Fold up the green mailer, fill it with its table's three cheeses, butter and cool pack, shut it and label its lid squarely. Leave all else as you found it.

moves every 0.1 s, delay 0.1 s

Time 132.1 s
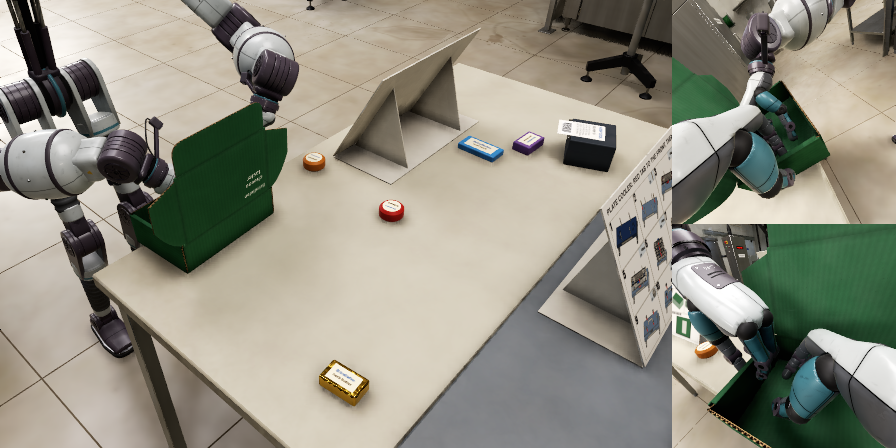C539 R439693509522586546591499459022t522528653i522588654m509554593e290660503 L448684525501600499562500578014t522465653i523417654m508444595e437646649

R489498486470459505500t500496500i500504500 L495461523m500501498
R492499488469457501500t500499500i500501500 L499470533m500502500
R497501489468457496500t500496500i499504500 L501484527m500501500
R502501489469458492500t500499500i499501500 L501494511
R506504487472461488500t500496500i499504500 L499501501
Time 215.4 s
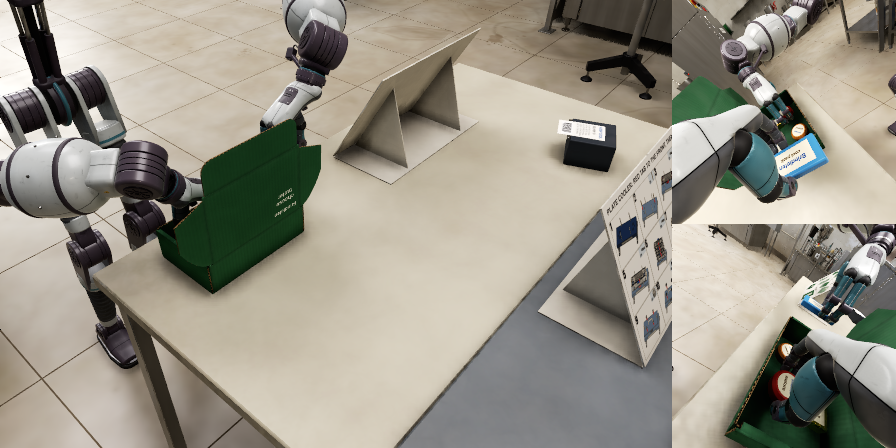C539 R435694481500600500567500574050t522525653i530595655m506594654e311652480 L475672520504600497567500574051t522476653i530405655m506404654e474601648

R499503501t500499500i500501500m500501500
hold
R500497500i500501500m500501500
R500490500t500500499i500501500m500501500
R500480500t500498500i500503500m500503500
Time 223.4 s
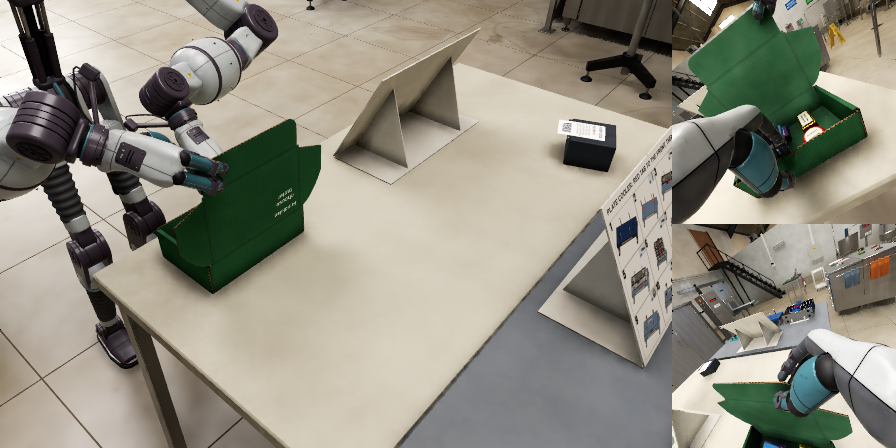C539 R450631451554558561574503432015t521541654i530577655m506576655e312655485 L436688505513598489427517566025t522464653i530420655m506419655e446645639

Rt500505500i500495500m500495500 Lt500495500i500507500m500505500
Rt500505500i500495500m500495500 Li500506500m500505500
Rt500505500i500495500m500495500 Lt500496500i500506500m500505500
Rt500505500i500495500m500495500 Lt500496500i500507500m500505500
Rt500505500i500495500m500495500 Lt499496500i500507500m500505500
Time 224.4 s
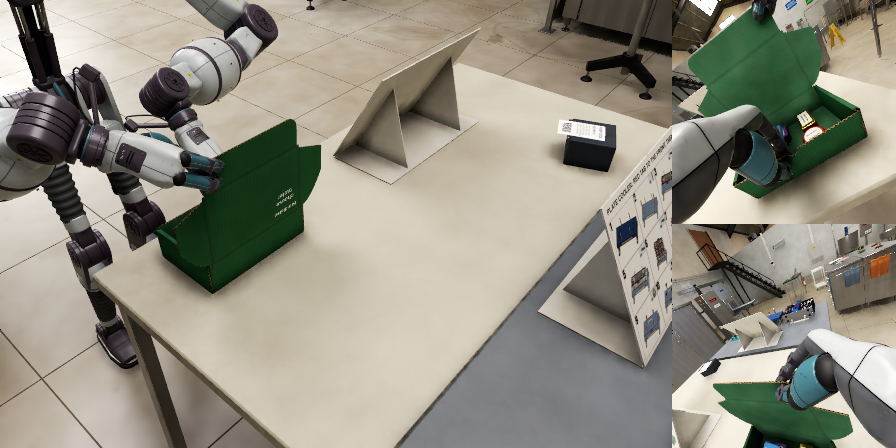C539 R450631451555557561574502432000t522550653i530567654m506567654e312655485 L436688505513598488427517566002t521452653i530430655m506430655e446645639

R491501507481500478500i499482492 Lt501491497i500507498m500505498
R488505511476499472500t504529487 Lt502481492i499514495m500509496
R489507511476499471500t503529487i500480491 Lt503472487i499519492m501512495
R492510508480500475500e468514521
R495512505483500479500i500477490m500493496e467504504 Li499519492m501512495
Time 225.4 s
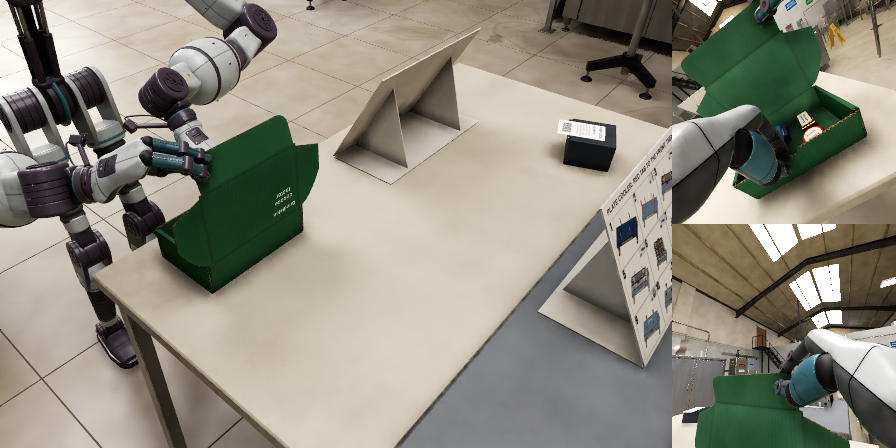C539 R444635455589535530545421458000t530556651i529575656m506564653e291667502 L435688505513598488427518566000t521449652i529432654m506432655e446645639

R502519503484499482500
R502523502482500479500
R504525501483500479500e540502527
R506525500485499482500t496519491i500476491m501490495e528496506
R504522500t498509496i500489497m500494497e509496492
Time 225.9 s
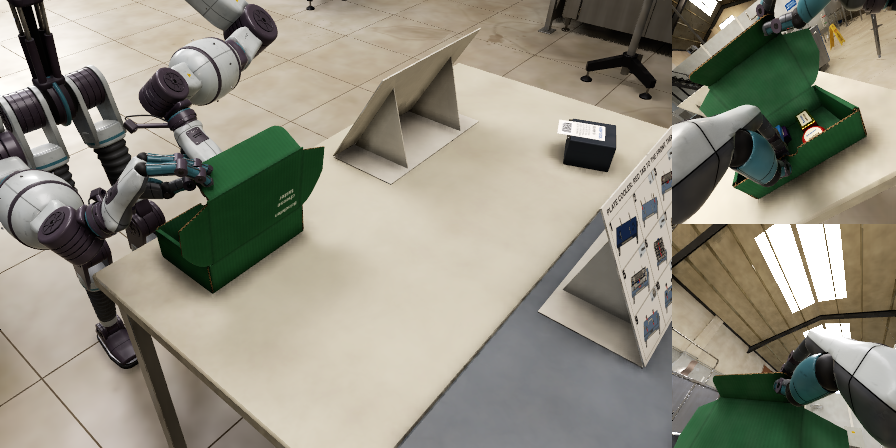C539 R444643455597510521513401488000t530558651i529574656m506570656e313673523 L435688505513598488427517566000t521449652i529432654m506432655e446645639

R501520502500499500500t500501499i500501500m500497499e489499490
R499515504503499504500t501501499i499502500m500496498e482501491
R500509503t501501499m501494498e489500495
Ri500501500m501493497
Rt501500500i500502500
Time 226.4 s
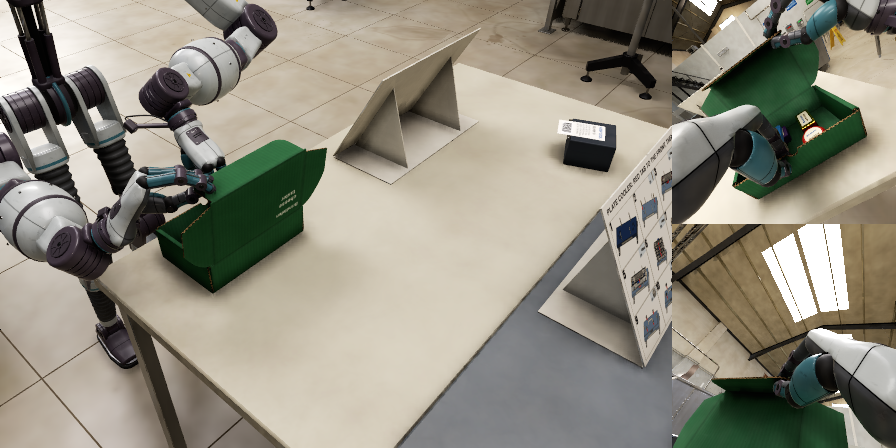C539 R444647456597509522512401489003t529555651i529577656m506578658e310673520 L435688505513598488427518566000t521450653i529433654m506433655e446645639

Rt499494500i500504499m500495496
Rt495486501i500505498m500497496
Rt493486502i501501499m500496496
Ri501498499m500495496 L501499499
R501503501501500501500t497496501i501496500m500493496
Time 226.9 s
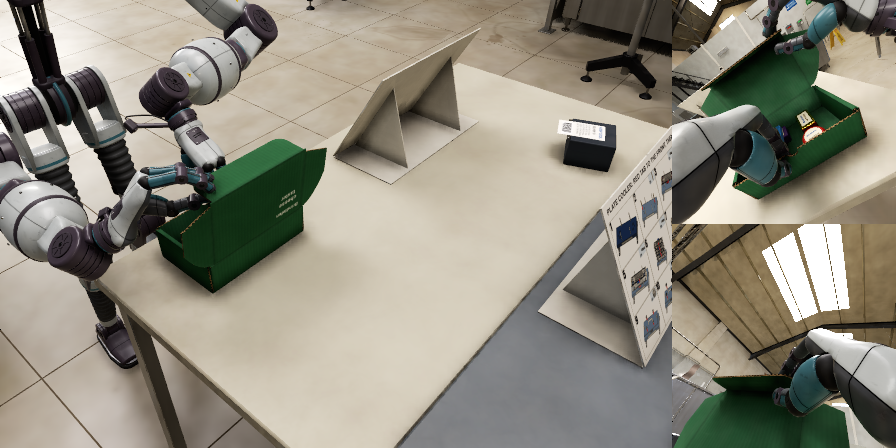C539 R444647456597510522512401489019t524541653i530580655m506581655e310673520 L436688505513598488427518566000t521450653i529433654m506433655e446645639

Rt498498500m500492497
Ri500497500m501492497
Rm501491498 L500501499
R500505500502499503500t499496500i500501499m501495498
R499510501507500508500t500494500i499505499m500498498
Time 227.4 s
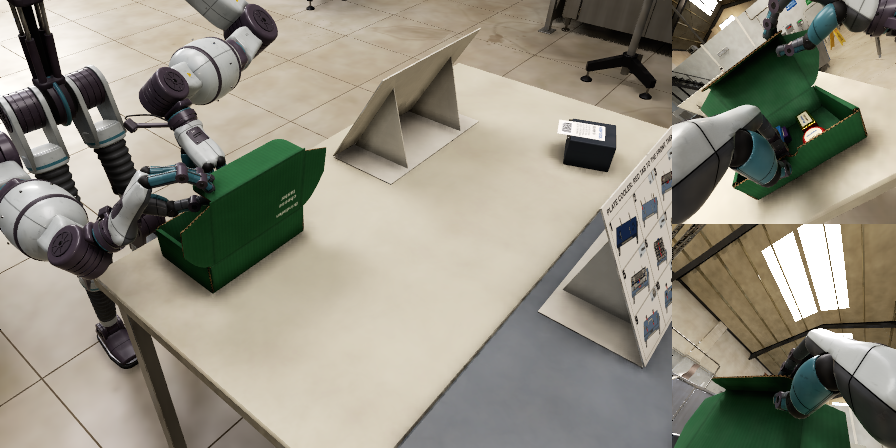C539 R444647456597511522514402488020t522538653i530578655m506580654e309673520 L436688505513598488427518566000t521450653i529433654m506433655e446645639

R498513502511500513500t500497500i499503500m500496498
R498514503514500516500t500496500i500505500m500496498e464499484
R499512502515500517500t500497500m500493497e460495474
R500512502514500516500t500494500i500506500m499493496e462492470
R494511501512500514500t500502500i500499500m499492497e464491473
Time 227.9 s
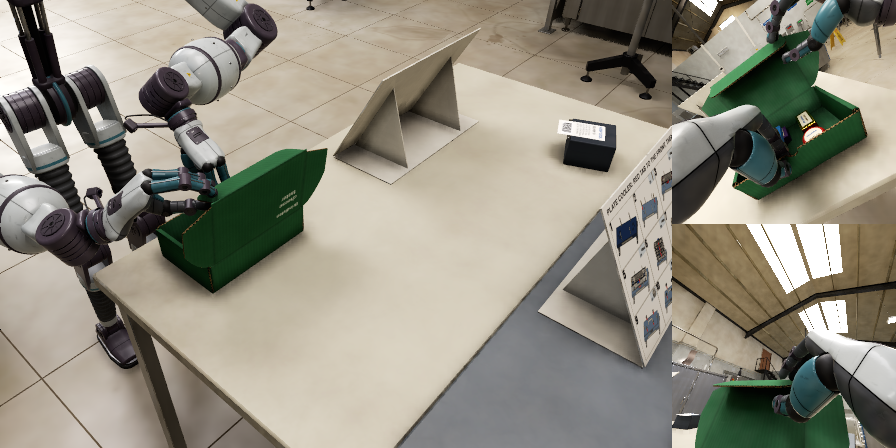C539 R443651457593526526533411469036t521533653i530584654m507594656e297672515 L435688505513598488427518566000t521450653i529433654m506433655e446645639

R474506500t500508499i500495500e458493485
R457502497504500505500i500494499m500497500 Lt502482493i500511495m500507496
R454501490508500509500t501506499i500496499e444485479 Lt500496499i500503499m500502499
R465497482512500515500t501504499i500497499m500498500e448473460 Lt500501500i500499500m500499500
R481492479513500517500t500494501i500503501m500497501e461463446
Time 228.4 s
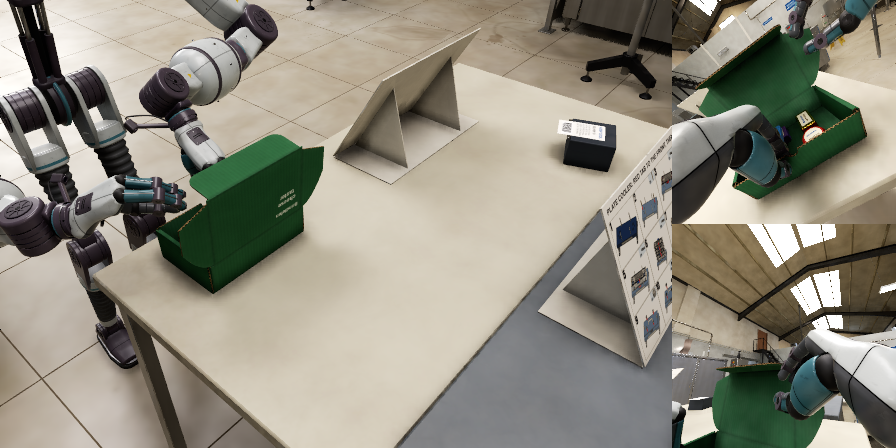C539 R426653454587539531550426455023t522540652i530579653m506586654e268665501 L435688504513598488427518566000t521452653i529432654m506432655e446646639

R494488480513500517500e474457441 Lm500499500
R501488482513500517500e483451437 Lt500500499i500499500
R506486483512500516500 Lt500502499i500496500m500496500
R508485482512500516500 Lt500507500i500491500m500492500
R510488478513501518500e513465461 L500498500t501512500i500489500m500490499
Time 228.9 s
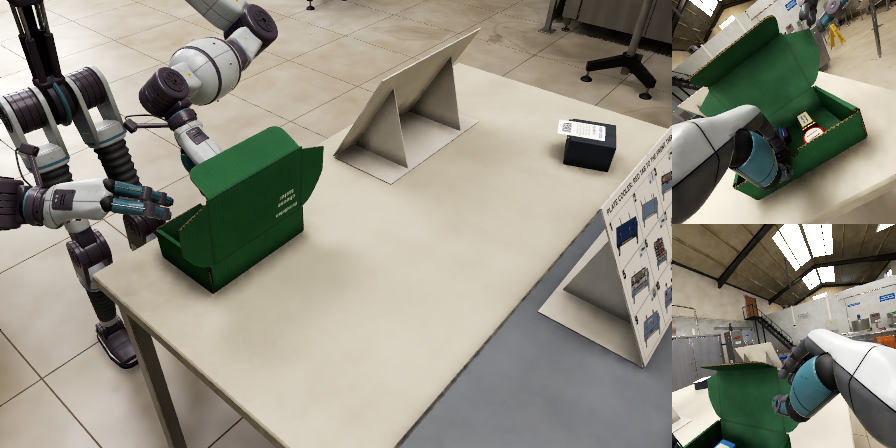C539 R426647446575552541566451442030t521534653i530583655m506584655e260646476 L436688504513598488427518566005t521454652i529429654m506429655e446645639

R512495472516501521500e526479474 L500493500t501512501i501488501m500489500
R513504469518501523500e534483477 L501481505500501501500t500501501i501499501m500499500
R513510467517501524500 L504465512499501502500t500501500i501499500m500499500
R509514474514501520500 L508459525497501505500t500502500i500498500m500498500
R505508487507500511500 L513465540494501508500i500497500e515473551
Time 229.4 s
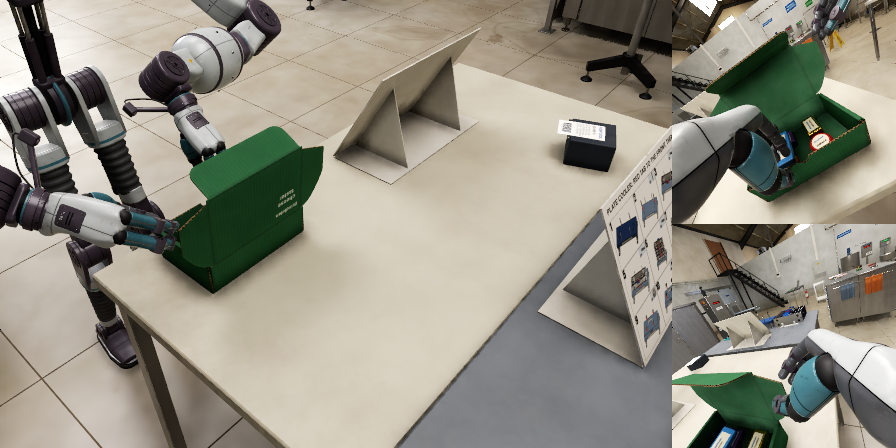C539 R430648432554561558575497434030t521533653i530583655m506584655e273632460 L436678507511599487427517567023t521464653i530420655m506420655e448643640

R501502498501500504500 L516475552492501510500i500498500e513464570
L517480557492501512500e508457579
R499498501 L519480556492501512500e505449579
L522481553492501512500e503440577
L529482545492501512500e502436567
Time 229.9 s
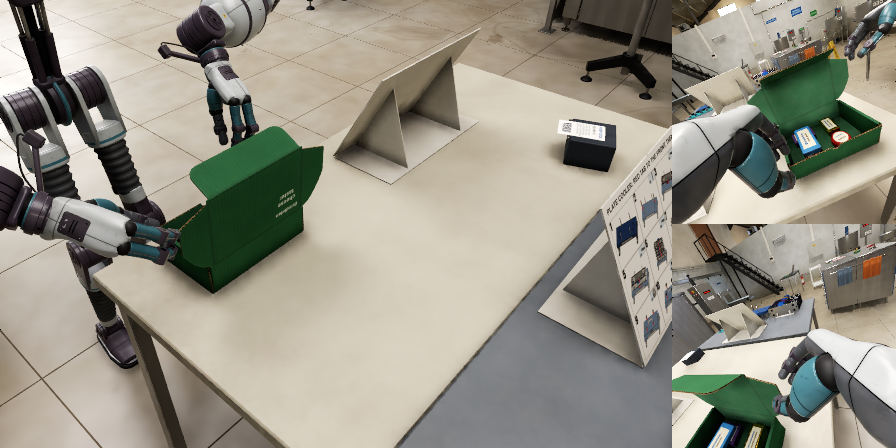C539 R431649431551562560575503434030t521533653i530583655m506584655e277629457 L446664535491596473426512566029t521467653i530417655m506417655e455618681

L542479531491501512500
L552477518491502512500
L557478510491502512500
L558479502491501512500
L558482493491500512500
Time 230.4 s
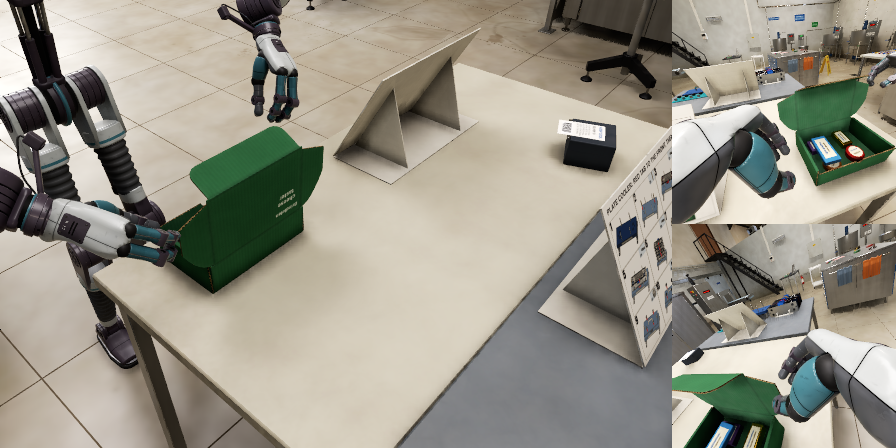C539 R431649430551562560575503434030t521533653i530583655m506584655e277629457 L470653543471587461426505567029t521467653i530417655m506417655e457594697

L554487481491500512500
L545495467491501511500
L537501456491501511500
L532504451491500511500
L530505449492500511500
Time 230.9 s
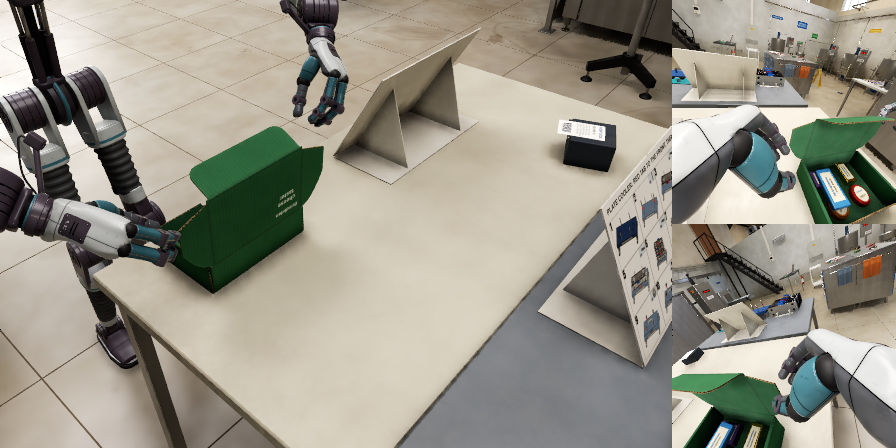C539 R431650430551562560575503434030t521533653i530583655m506584655e277629457 L489650527454574451427500568029t521467653i530417655m506417655e462600685

L529507450492500510500
L524506459493500508500e506525454
L513504478496499505500
hold
L499499501
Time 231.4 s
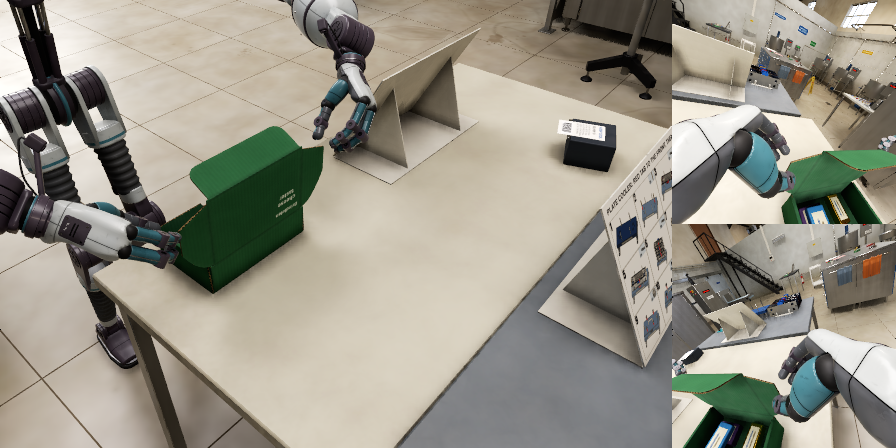C539 R431650430551562560575504434030t521533653i530583655m506584655e277630457 L499651507444561445428496569030t521467653i530417655m506417655e465614662

hold
hold
hold
R501502499 L500503499
R501502500
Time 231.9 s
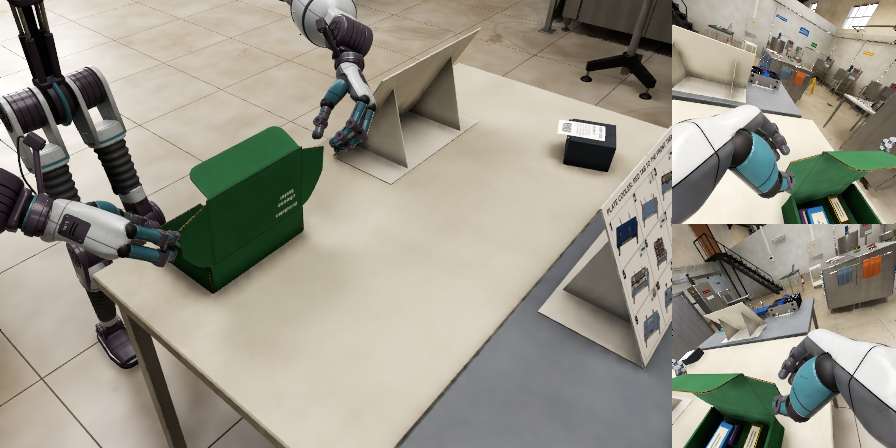C539 R431650430551562560575503434030t521533653i530583655m506584655e277630457 L499651508444561444427496568030t521467653i530417655m506417655e465614662

hold
L500500501
hold
R501502500t500501500i500499500m500498500 L500502499t500499500i500501500m500501500
R510509506502499502500 L497509491502500502500
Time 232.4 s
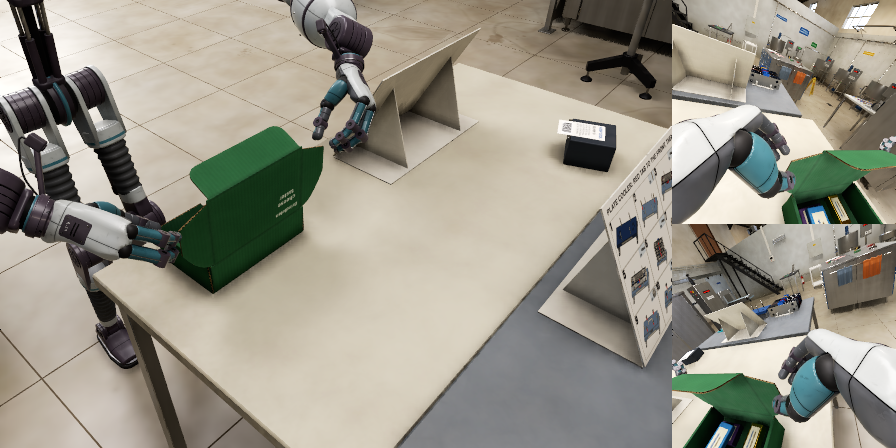C539 R431650430551562560575503434030t521533653i530583655m506583655e278630457 L499652508444561444427496568030t521467653i530417655m506417655e465614662

R521517513504498504500 L492517482504500504500t500498500i500502500m500502500
R523520517504499504500t500504500i500496500m500496500 L489520480t500495500i500505500m500505500
R518516515t500504500i500495500m500494500 L490517484501500501500t500497500i500502500m500501500
R508509510t500504500i500495500m500494500 L492510491t501489497i500507498m500504498
Rt500504500i500495500m500494500 Lt500498500i500503500m500503500
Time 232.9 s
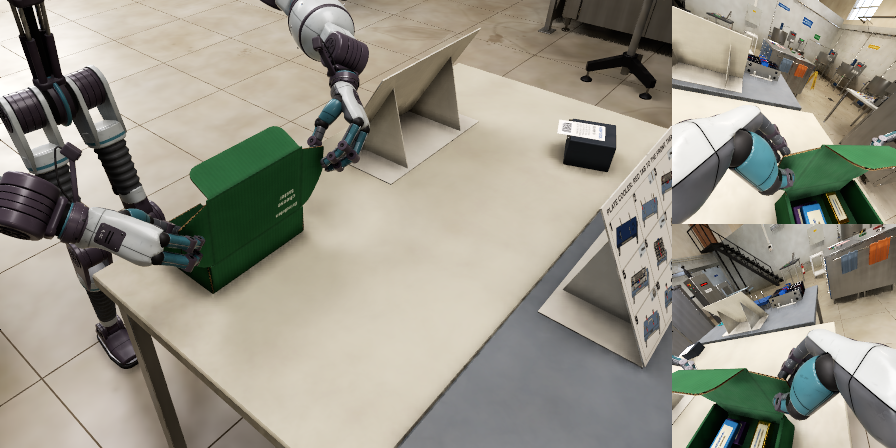C539 R440658437547561564576510435020t522537653i530578655m506577655e286633459 L495660500442561446427491568021t522463653i530421655m506421655e465618655

Rt500504500i500495500m500494500 Lt499497500i500504500m500504500
Rt500504500i500495500m500494499 Li500502501m500504501
Rt500504500i500495500m500494499 Lt500497500i500504500m500505500
Rt499504500i500495500m500494500 Lt500497500i500505500m500505500
Rt499504500i500494500 Lt500497500i500505500m500505500
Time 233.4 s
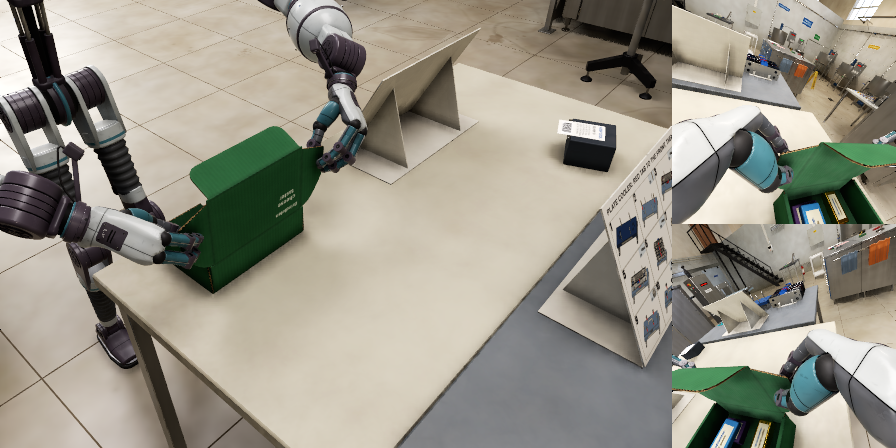C539 R440658437547561564575509435005t522544653i530570655m506567654e286633459 L494660500442561446427491568008t521457653i530428655m506428655e465618654

Rt500504500i500494500m500497500 Lt500497500i500505500m500505500
Rt500504499i500497499m500498499 Lt500497500i500505500m500505500
Rt502514495i500492496m500494497 Lt500497501i500505500m500505500
Rt503525490i499485493m501491495 L500500500t500498499i500503499m500501499
Rt504528488i499483492m501490494 Lt501486495i500509496m500504497
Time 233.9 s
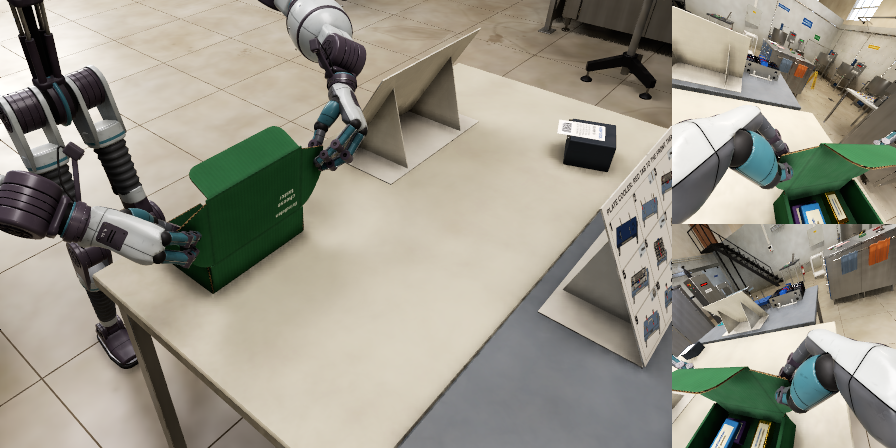C539 R440658437547561564575509435000t521547653i530565654m506566655e286633459 L494660500442561446427491568000t521455654i530434655m506434655e465618655

Rt503528488i499482492m501489494 Lt503475490i499515493m500507496
R499499500500501500500 L499500500500499500500t503472488i499518492m500509496
R497500502499507501500 L497500503501493500500e497500509
R493500506499515501500 L493500506502485500500t504472488i499519491m501510495e492504517
R491499509498519501500 L489499508501481499500e488509520
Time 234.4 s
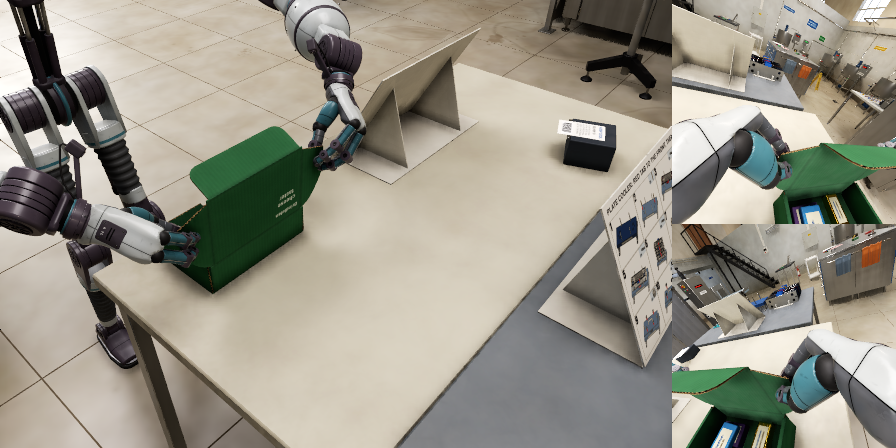C539 R439658438553562558568509428000t521548652i527565654m506565654e282634460 L493660501448562442421490560000t522452652i531435654m505434654e464619658

R491499511498520501500 L487499507501480498500i498518492e483518516
R493499512499521502500 L487499504501479499500e474536508
R495499513499523502500 L487499503501477499500e466547499
R497500515498524502500 L486501503502475499500e464548492
R498498518498528501500 L483500501502472498500e462549481
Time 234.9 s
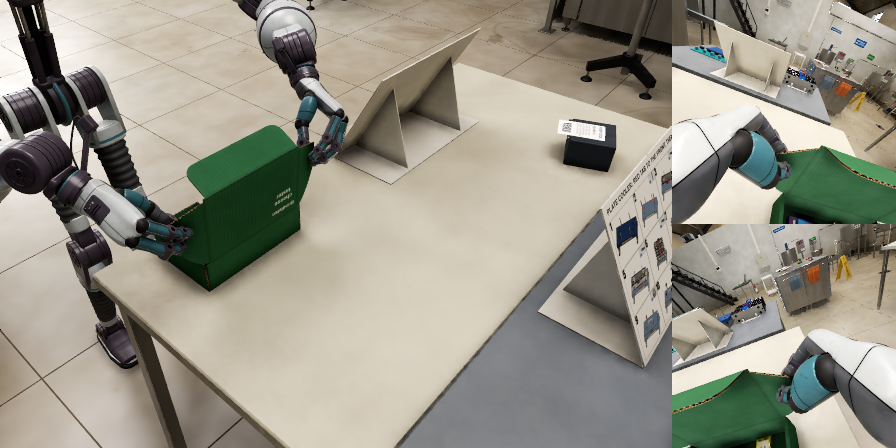C539 R436657441568565535540509409000t520548652i527565654m506567655e276641467 L489659504472565429405492530000t520452652i528435654m505433654e454631663

R499499521498532501500m501487493 L481500499502468498500e459552469
R501499522497533502500m500488495 L479501497502466498500e458550457
R504498522497531502500 L479501494502468498500e461543449
R506498521498522502500 L481501491501478499500e472529458
R507500519t504523491i502484493m501491496 L483502490501490500500t504477491i501517493m501509496
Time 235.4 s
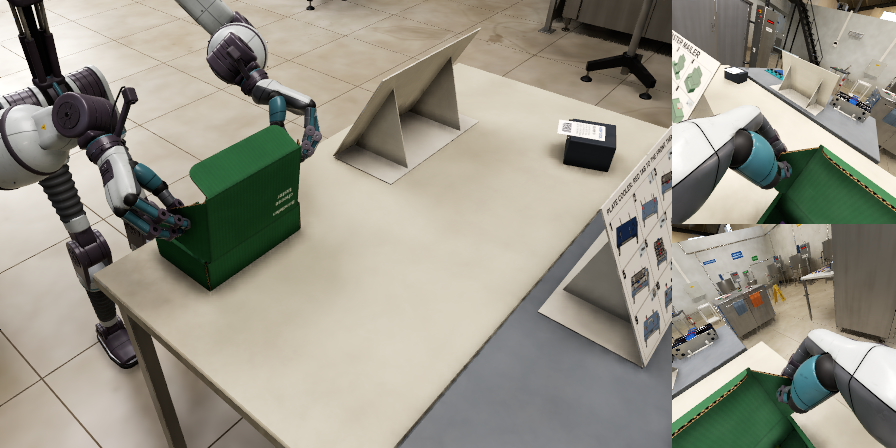C539 R435657449574567492485505401000t520548652i527566654m505565654e292663494 L481658504516567427403495475000t521451652i527434654m506434654e432656645

R505500516500498500500t501510497i501493498m501497499 L485502492501502500500t501490497i501507497m500503499
R502500516501490500500t499501500i500499500m500502501 L484502495500510501500t499500500i500501500m500498501
R500500518502484500500t498501499e480492484 L483502496499516502500i500501500
R502500519502480499500t498503499i500495498m500501500e478488479 L483501496499519502500i500503499m500498501
R505501516502479499500t498503499i500492498e478485477 L486502494499521501500i500505498m500499500
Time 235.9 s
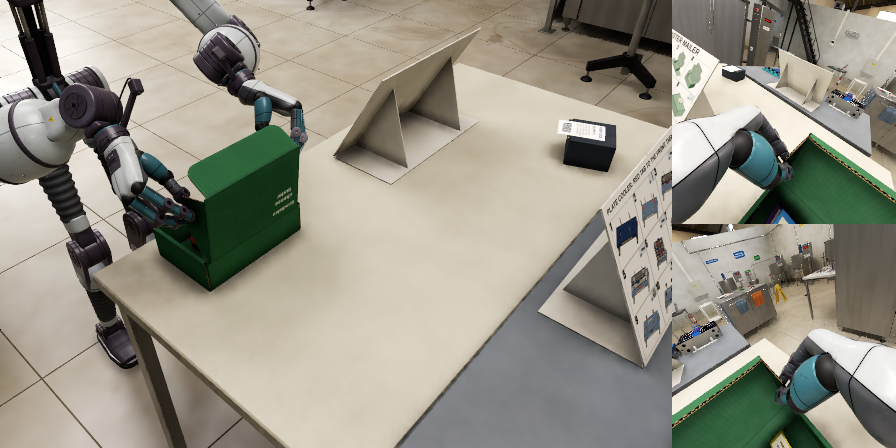C539 R435656456574567501497505400007t522544653i526575657m505567655e290663493 L475658502507567426401494486005t522456654i527427656m506434654e432656647

R507501513503478499500t498504498i501490497m500500499 L489502491499522502500t498496498i500507497m500498500
R509503510503479499500t497502497i501491496m500505499 L492503490499521502500t498498498i501507497m500494500
R510504507503481499500t499496499i502496496m500511500 L495503489499518502500t499504498i502503496m500490500
R509500503502486499500t501489501i501510498m501513500 L500500490499513501500t501511500i503490498m500488500
R508499501501491499500t501496501i503505499m501504500 L500499491499509501500t501503501i502496499m500498500
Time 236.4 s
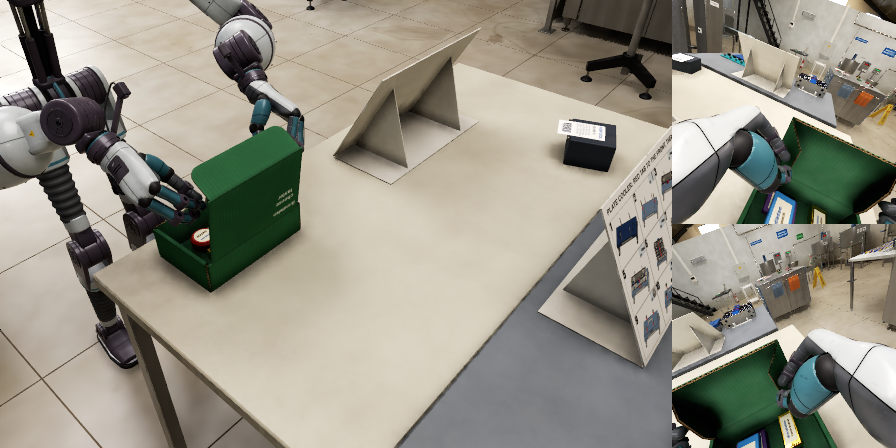C539 R439656462571565526528508404011t520542652i527572653m505574654e282655483 L470658499482566427402493518011t520458652i527428653m506426654e441647656

R490500492t501496501i503506500m500502500 L506500511499505501500t501503501i502495500m500498500e510485517
R468498480500497500500t501495500i503508500m500504500 L515497536500503500500t500505501i503494500m500497500e510476540
R464496474496490501500t501491500i503513500m500508500 L520495541501510496500t500509500i503488500m500491500e518462547
R476494476490480502500t500489500i503515500m500510500 L520494528503520490500t500511500i502487501m500490500e529449536
R491494477487474502500t500489500i500510501m500511500 L522497515505526487500t500511500i499490501m500489500
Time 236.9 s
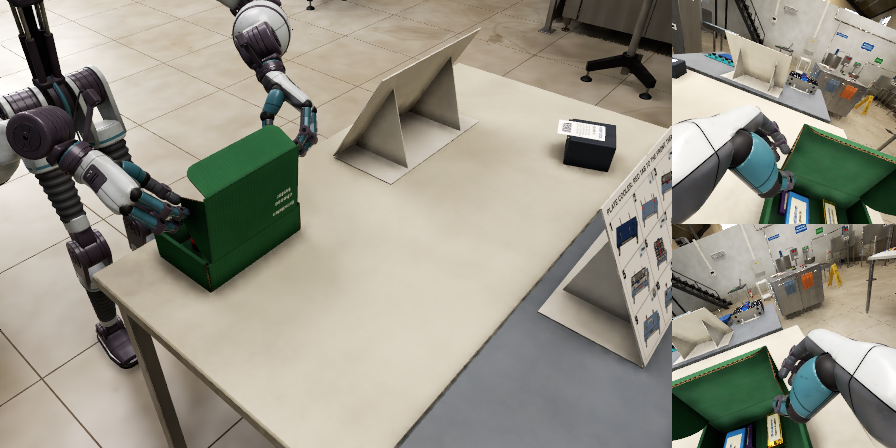C539 R428655454564568535546502411037t521530653i532589653m506585654e268642470 L476657510472568432407498536036t521470653i532412653m506415654e451631670

R501495478486472503500t500489500i498508502m500511500 L525502509506528486500t500511500i498492501m500489500
R508495480487472503500t500488500i498507502m500511500 L524503500505527487500t500511500i498492501m500489500
R512491481487473502500t500492500 L521500490504526487500m500492500
R513490481487474502500t500497500 L518496483504526487500t501504500
R513490480487475502500 L517495480505526487500
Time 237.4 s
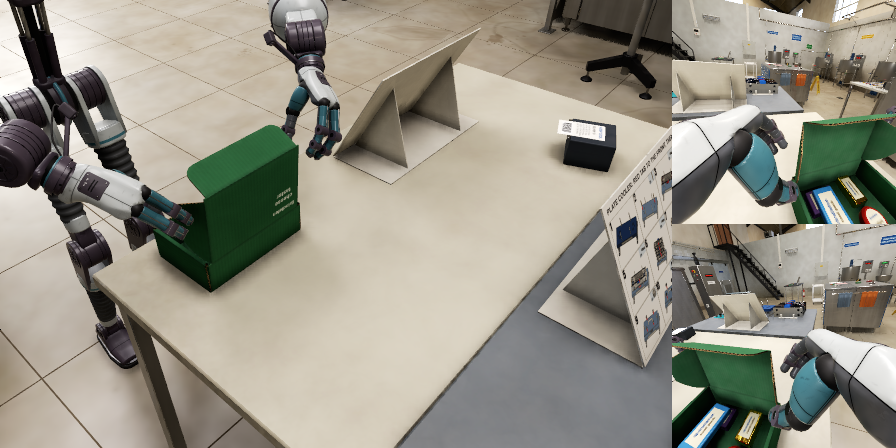C539 R430652446544580542579488440063t521516653i530599655m506599654e270623455 L485658510463579451431512572062t521483653i530401655m505401654e464612669

R515491480487474502500 L516494478505526487500i500499500
R517491481486473503500 L516494477506527487500
R520493487486472503500 L515491478505527486500
R524496497486472503500 L511487480505528486500
R526502509486473503500 L502488481505526486500
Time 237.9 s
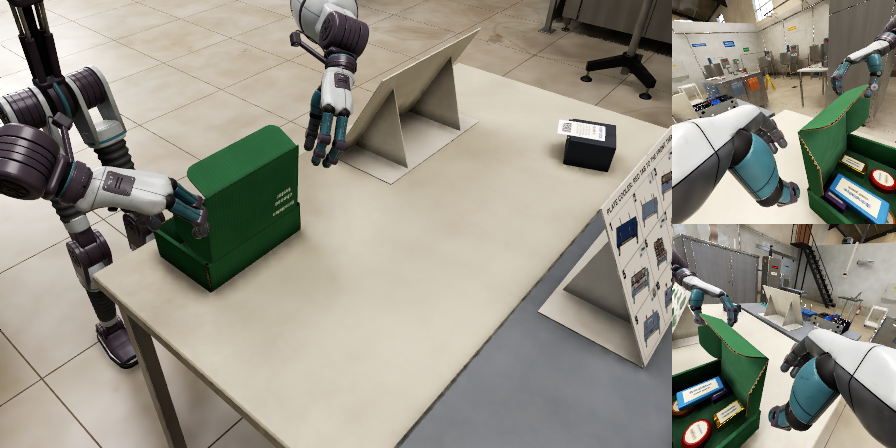C539 R439649437519592535598483491063t521516653i530599655m506599654e294614447 L493654499467592478481517597063t522484653i530400655m505400654e472607644

R526503519487477502500 L488492478504523488500
R521503520491483501500 L482497480504516491500
R511502512495491501500 L487500489502508495500
hold
L500499501500500500500
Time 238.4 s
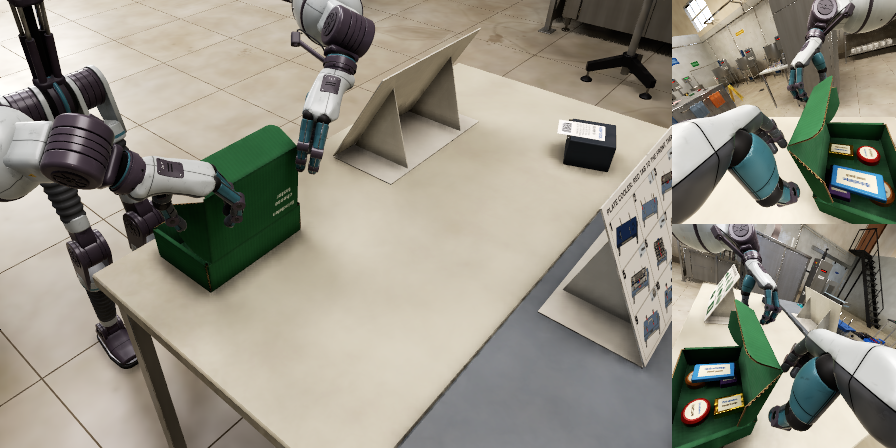C539 R447650443508596526597487519063t521516653i530599655m506599654e308613448 L489652492476596489507513599063t522484653i530400655m505400654e473605632

hold
hold
R500501500
hold
R500499501 L500499500
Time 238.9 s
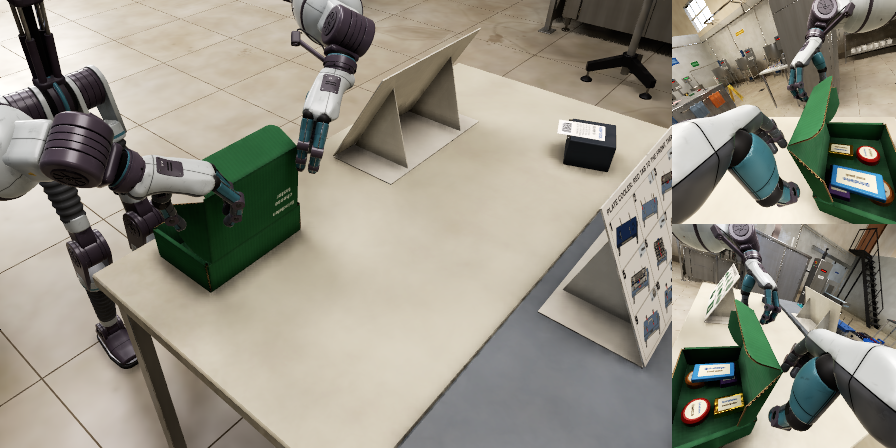C539 R447650443508596525597487518063t521516653i530599655m506599654e308613448 L489652492476596489507513599063t522484653i530400655m505400654e473605632

hold
hold
L500500500
hold
hold
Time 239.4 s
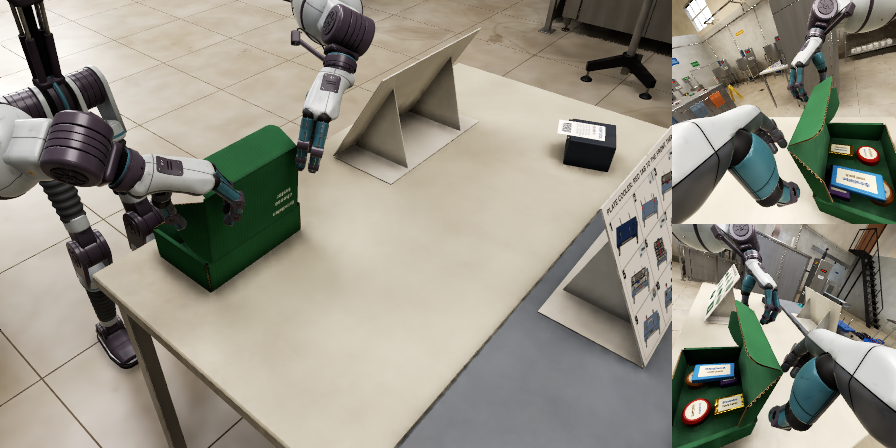C539 R447650443508596525597487518063t521516653i530599655m506599654e308613448 L489652492476596489507513599063t522484653i530400655m505400654e473605632

Le496509498
Le492519495
Le489525493
Le488526492
Le487525491
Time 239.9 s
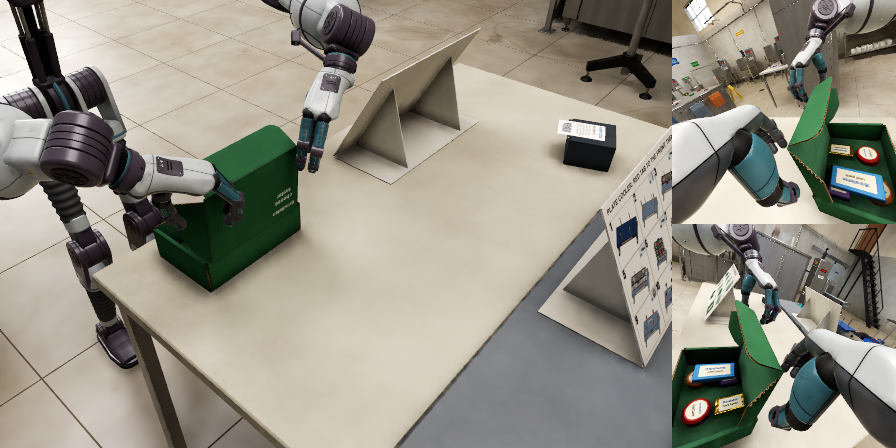C539 R447650443508596525597487518063t521516653i530599655m506599654e308613448 L489652492475596488507514599063t522484653i530400655m505400654e469614630

Le486525489
Le486524489
hold
L500501500
Le499501498
